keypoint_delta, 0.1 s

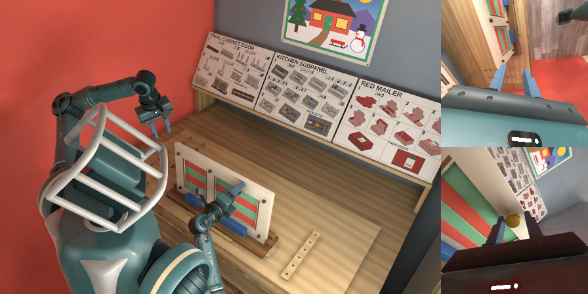R 92 887 918, 64 -1 77, 24 -95 -22, 41. L -182 706 1009, 16 97 19, -87 23 -43, 36. Base. Camera 1154, 2 61 80, 100 -3 0

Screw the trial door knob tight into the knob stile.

R498502504501500498499500500 L500500500 B500500500
